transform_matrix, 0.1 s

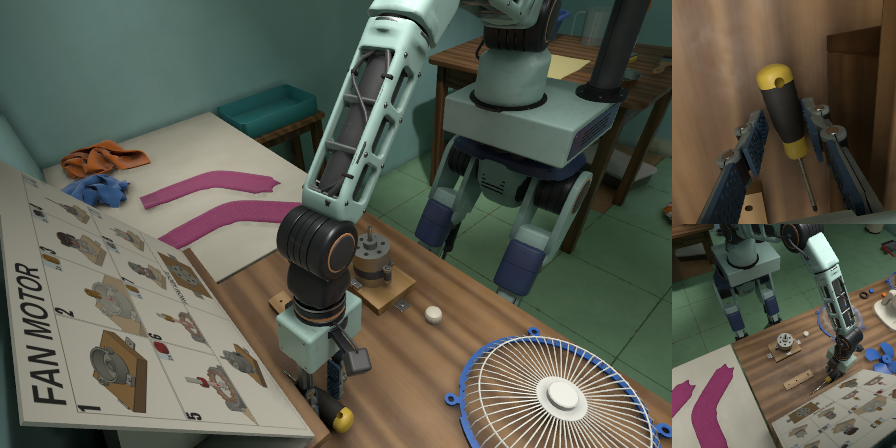R 661 124 788, 14 2 -99, 98 12 14, 39. Base. Camera 789 385 1338, -46 -63 -63, -76 65 -10
matrix: -0.123 0.982 0.140 0.661 0.992 0.121 0.022 0.124 0.004 0.142 -0.990 0.788; gripper: 0.039
base: 0.000 0.000 0.000

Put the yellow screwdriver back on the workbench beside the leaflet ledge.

matrix: -0.122 0.983 0.140 0.658 0.992 0.120 0.022 0.124 0.004 0.142 -0.990 0.805
